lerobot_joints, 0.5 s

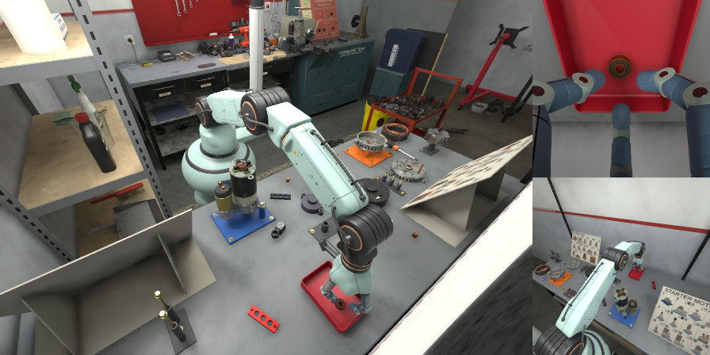R joints 0 59 50 0 61 -61, 693 -4 50, 8 0 -100, 49 87 4, 32, tips 0 -25 147, 20 12 147, -20 11 146. Torso joints 308. Base. Camera 802 -302 658, -64 41 -65, 55 84 -1
{"j1.pos": 0.3, "j2.pos": 58.7, "j3.pos": 49.8, "j4.pos": -0.1, "j5.pos": 61.3, "j6.pos": -61.0, "grip.pos": 22, "thumb_x.pos": 0.0, "thumb_y.pos": -25.1, "thumb_z.pos": 146.7, "index_x.pos": 20.3, "index_y.pos": 12.3, "index_z.pos": 146.8, "middle_x.pos": -19.7, "middle_y.pos": 11.4, "middle_z.pos": 146.4, "t1.pos": 308.0, "forward.pos": 0.0, "left.pos": 0.0, "turn_left.pos": 0.0}

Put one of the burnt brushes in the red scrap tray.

{"j1.pos": 1.5, "j2.pos": 41.4, "j3.pos": 67.8, "j4.pos": 0.4, "j5.pos": 60.7, "j6.pos": -68.7, "grip.pos": 24, "thumb_x.pos": 0.0, "thumb_y.pos": -25.7, "thumb_z.pos": 146.7, "index_x.pos": 21.2, "index_y.pos": 12.9, "index_z.pos": 146.8, "middle_x.pos": -22.1, "middle_y.pos": 12.5, "middle_z.pos": 146.4, "t1.pos": 308.0, "forward.pos": -0.1, "left.pos": 0.1, "turn_left.pos": 0.0}
